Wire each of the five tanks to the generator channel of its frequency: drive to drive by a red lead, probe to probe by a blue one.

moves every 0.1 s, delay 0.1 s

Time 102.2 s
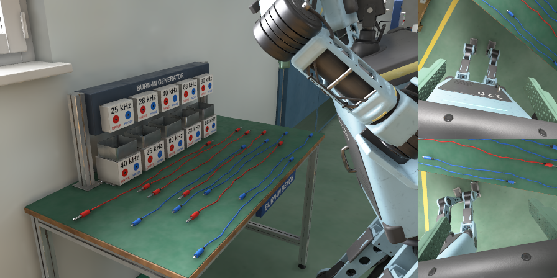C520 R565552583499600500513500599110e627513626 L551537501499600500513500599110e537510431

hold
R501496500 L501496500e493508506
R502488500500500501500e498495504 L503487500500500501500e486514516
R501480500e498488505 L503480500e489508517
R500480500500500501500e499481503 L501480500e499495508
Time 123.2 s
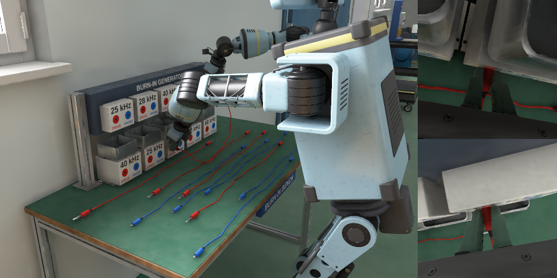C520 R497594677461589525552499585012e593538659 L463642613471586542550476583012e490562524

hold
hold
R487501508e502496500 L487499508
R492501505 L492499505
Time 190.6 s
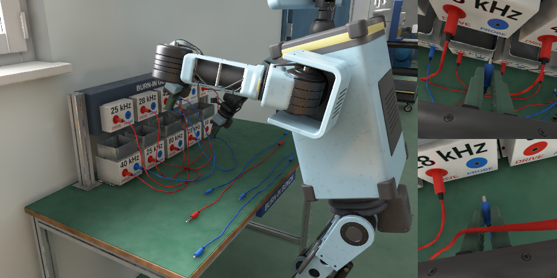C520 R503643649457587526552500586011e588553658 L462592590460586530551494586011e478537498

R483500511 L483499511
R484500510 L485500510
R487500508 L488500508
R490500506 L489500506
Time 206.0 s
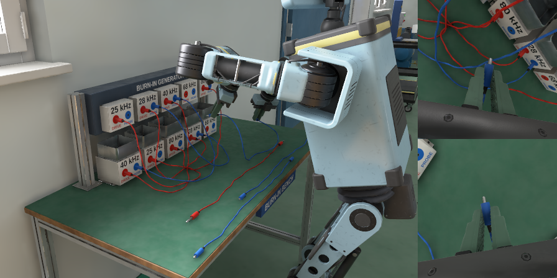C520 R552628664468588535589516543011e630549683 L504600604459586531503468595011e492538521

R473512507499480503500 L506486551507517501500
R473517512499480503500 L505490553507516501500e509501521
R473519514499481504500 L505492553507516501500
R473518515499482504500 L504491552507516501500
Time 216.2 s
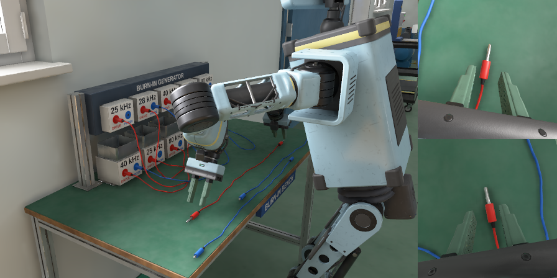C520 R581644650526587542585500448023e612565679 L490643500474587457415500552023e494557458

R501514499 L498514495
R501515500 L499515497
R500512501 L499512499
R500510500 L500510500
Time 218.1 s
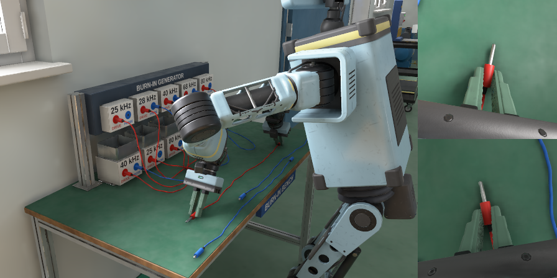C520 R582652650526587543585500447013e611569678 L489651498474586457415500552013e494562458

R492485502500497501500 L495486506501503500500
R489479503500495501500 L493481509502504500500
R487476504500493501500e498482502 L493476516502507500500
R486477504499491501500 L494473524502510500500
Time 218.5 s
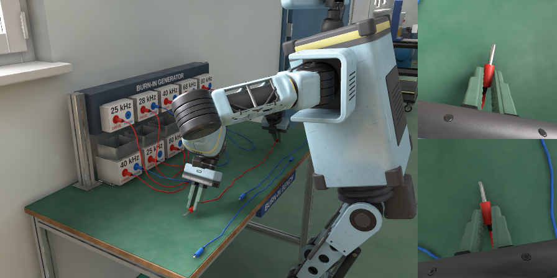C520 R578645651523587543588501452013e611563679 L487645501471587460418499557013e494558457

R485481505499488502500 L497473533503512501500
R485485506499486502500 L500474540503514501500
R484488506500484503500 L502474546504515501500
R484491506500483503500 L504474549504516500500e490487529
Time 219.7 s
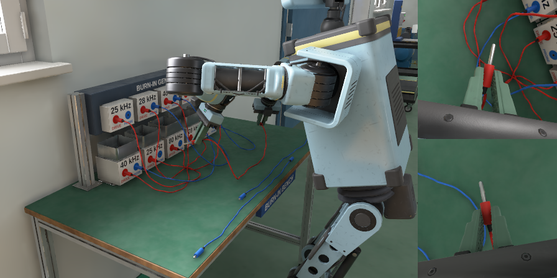C520 R558630657483589543598511516013e620552682 L489611557454589501469483594013e486543488

R483494506499483503500 L506475551505516501500
R482497508499483503500 L507478552505516501500e504489529
R480503510499483503500 L507482553505517501500e505491529
R477508513499483503500 L508486554505517501500
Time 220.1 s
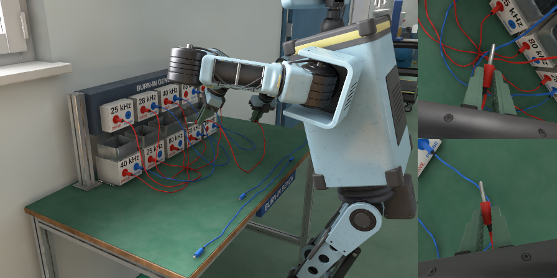C520 R551628660470588536590515540013e625550683 L492601579456588517493477597013e487538501

R474512516499483503500e500500500 L509490555505516501500
R473515518499483504500e495501499 L509492556505516501500
R472516518499483504500e494503499 L509492556505517501500
R473516517499484503500 L509492555505517501500
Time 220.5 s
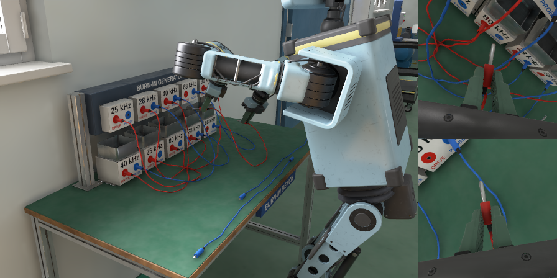C520 R540633666458587525576519561013e625550683 L495596603461586533517471594013e490538514

R473515514499485503500 L508493552504515501500
R474515509499486502500 L505495546504513500500
R473512500499488502500 L498497538504511500500
R474509492500491502500 L492499528503509500500
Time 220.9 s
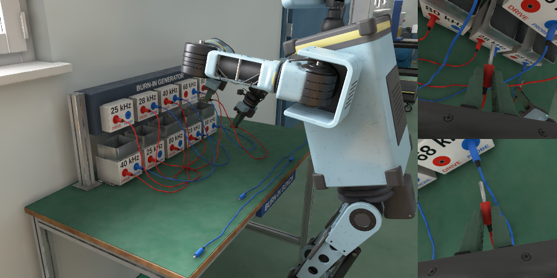C520 R527640672449585512558523578013e617552681 L498592628470583548540466585013e495540529

R477508486500495501500 L489501518502506500500
R481505484500497501500 L488501512501503501500
R487503487 L491502507
R492502492500499500500 L494502503500501500500
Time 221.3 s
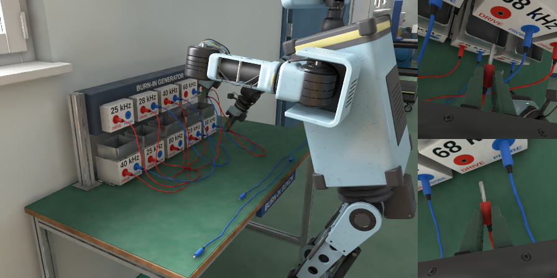C520 R518643667447585508551524582013e610554679 L494592635473582551547464581013e497542532

R496500496 L497501501
R499500499
hold
hold
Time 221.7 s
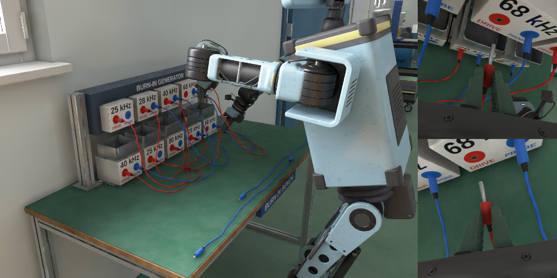C520 R516643665447585507551524583013e607555678 L492593636474582552548464580013e497543532

R496500503 L497500503
R491499505 L492499505
R487499507e487495496 L488500507
R485499508 L486500509
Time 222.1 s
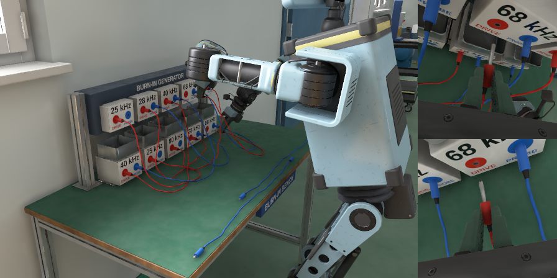C520 R514643666447585507551525583013e606555678 L490592638474582552548464580013e497543533

R487499508 L487500508
R490499507 L490498507
R491500505 L492499505
R491500505 L491500505
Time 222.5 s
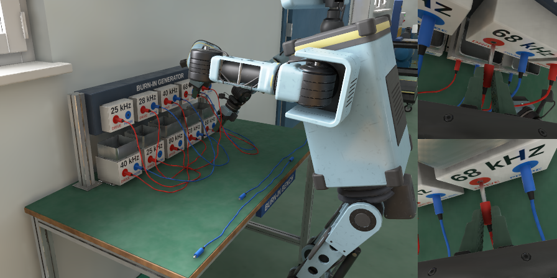C520 R508643670447585507551525583013e601553676 L485592641474582552548464580013e499545536

R491500506 L490501505
R491500506e496505498 L491500506
R491500506e497507498 L492500506
R490500507e496507498 L490500507501500501500
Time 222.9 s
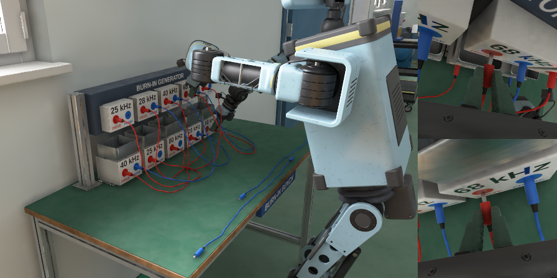C520 R505643672448585507551524583013e598555675 L481592643474582551547464581013e500546539

R488500508e495505497 L488501508
R486500509 L487500509
R484500510 L485500510
R483500511 L482500512
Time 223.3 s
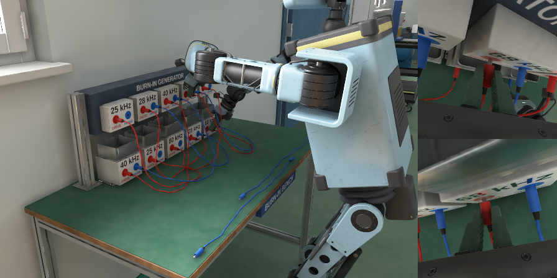C520 R503643673449585507551524583013e597557674 L480592644475582551548465581013e501547540

R484500510 L483500511
R484499511 L486500510
hold
hold
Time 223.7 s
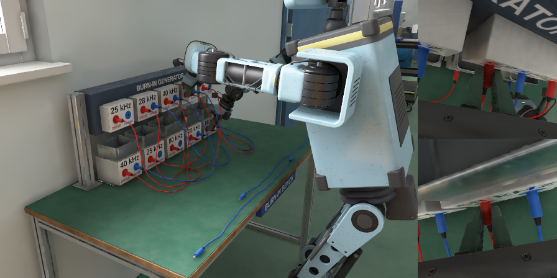C520 R502643673450586506551524583013e595558673 L478592645476583550548465581013e503547543

R488499508 L490500507
R493499505 L494500504
R497499502 L498499502
R501499500 L502499499
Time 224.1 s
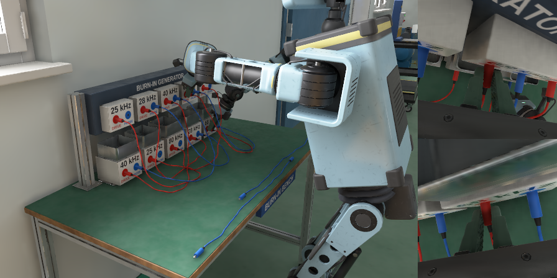C520 R502643673449586506551524583013e596557673 L478592645475582551548464580013e502547541

R501499500 L502499499
hold
hold
R501499500500500501513 L502499499500500500513
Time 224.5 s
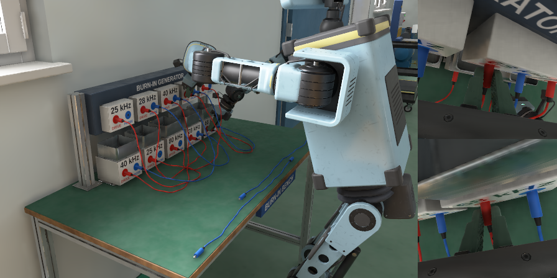C520 R502643673448585507551524583013e597557674 L478593645474581552548464580013e501546540

hold
R501499499
hold
hold
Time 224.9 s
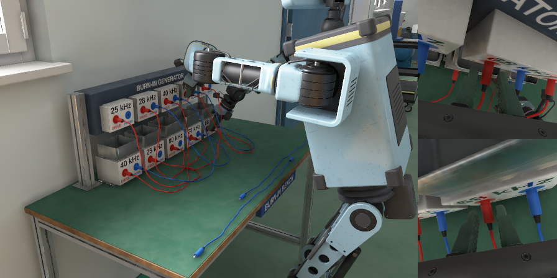C520 R503643673447585507550525583026e598557674 L479592644474581552548464580026e501546540

R501499501501500500500 L500498499
R504496499 L503495497
R508492498 L505492494
R513487496 L509488489
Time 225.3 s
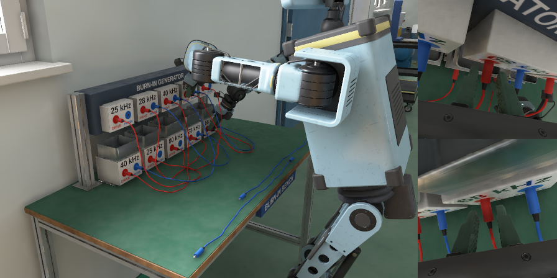C520 R504642673447585507550524583026e598556675 L480591644474581552548464580026e500546539

R518482494 L512484485
R525479490500500499500 L516482482499500501500
R531479487501500498500e526483509 L520483480497500501500
R537479484502500497500e528483508 L525485478495500501500
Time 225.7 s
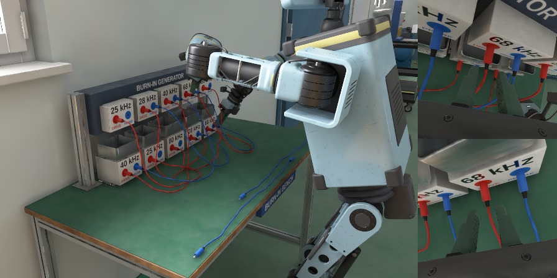C520 R513634669448585508551524583026e606551678 L486584637473582551548465580026e497541533

R541479480502500497500e532485508 L529487477494501501500
R544481479502500496500 L530491476494500502500e500480492
R545483480503502495500 L530494475493498502500
R543486486503505496508 L526498473493495501508
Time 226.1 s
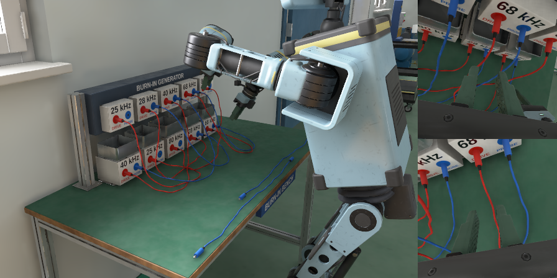C520 R531625661452587511552518583026e620545682 L498580627471585544549473583026e496533528

R540492493502509496500 L520507470494492500500
R537496500501513495500 L513514467496488500500
R534500506500516495500 L508518464496485500500
R532503510500518496500 L506522463496483500500
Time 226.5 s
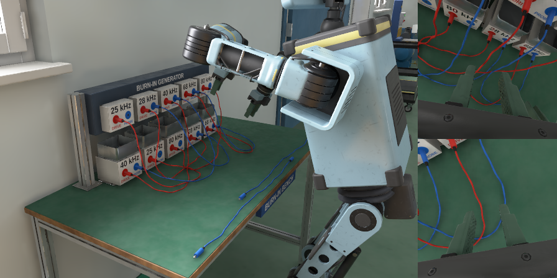C520 R549622660461590521568512572034e633544683 L507584611464588532533480592034e496528525

R531504512501519496500 L506523463497482500500
R531504511501519496500 L506524463497481500500
R532503511501519496500e516509499 L505523462497481500500
R532503511501519496500e517508499 L505524462496482500500
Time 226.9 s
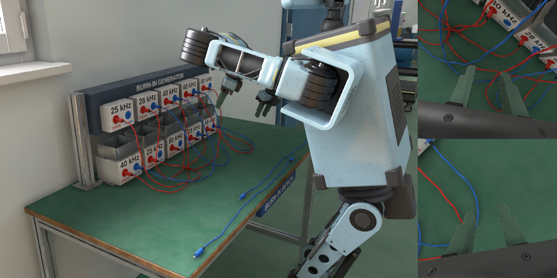C520 R561623664472591531584508554034e638546683 L509593597458589519510484598034e494530522

R532504511501519496500e515504499 L506524462496482500500
R532504511501519496500 L507524462496481500500
R533503510500519496500 L507523462497481500500
R533503510500519496500 L507522462497482500500
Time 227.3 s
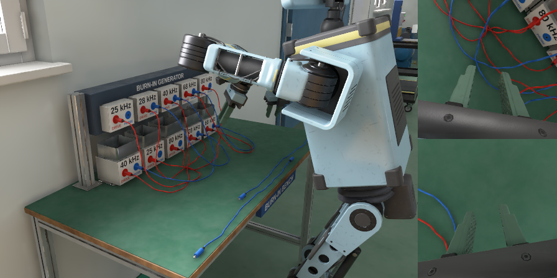C520 R577625669489592538597502524034e648549682 L512605579455589501479489597034e492535520

R533504510501519496500 L508524462497482499500
R534506509502519496500 L509524461497481499500e496513495
R536507507502519496500 L511524459496481500500
R538509506502519497500 L514525458496481500500
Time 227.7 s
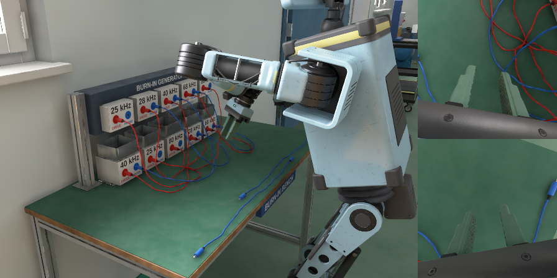C520 R590627673503591541600497499034e653551681 L515614564457589486456493590034e491539518

R539511505502519497500 L515525458497481500500
R539512505502519497500 L516526457497481500500
R539511505502519497500 L516526457497482500500
R538513504503518498500 L516526460497482500500
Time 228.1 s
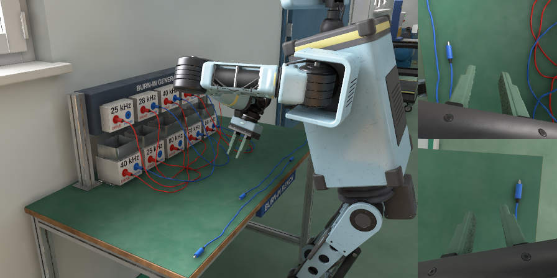C520 R607632675519590540595493471034e663553679 L522625546463588471433497574034e489548515

R534516504503516499500 L515527464497483500500
R527518503504513500500 L512527471497486500500
R518518502504509502500 L508525480498489499500
R510517501504505503500 L505520489499492499500
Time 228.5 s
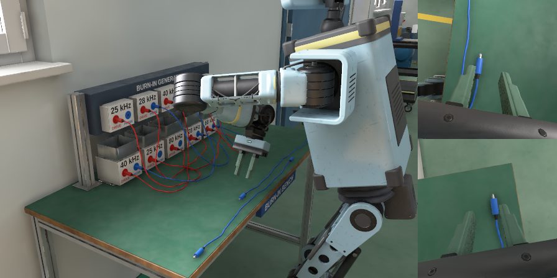C520 R621639677528588539586495450034e671555675 L528637531471587460418499557034e488560510

R505513500503501502500 L502514495499496500500e502508500
R501508499502500501500 L500508499e502502502
R499503500501500501500 L500504500e501500501
R500501500
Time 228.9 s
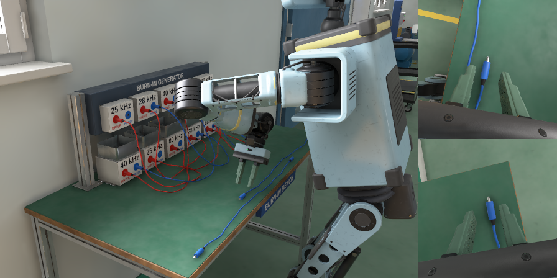C520 R623643677527587542585499448034e670556675 L529642529473586457415500553034e489564509

hold
hold
L500499501500499500500
R499501500500500500488 L500500500500499500488
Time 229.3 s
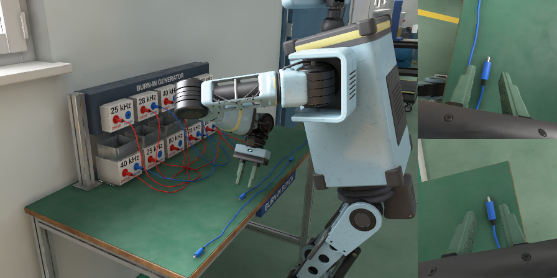C520 R623643677526587542585500448034e670556675 L529642529474587457415500552034e489564509

R501504501 L499504499500501500500
R502508501500501500500 L498508497
R503512501500502500500e497505500 L497512497500502500500
R503515501500502500500 L496514497500502500500
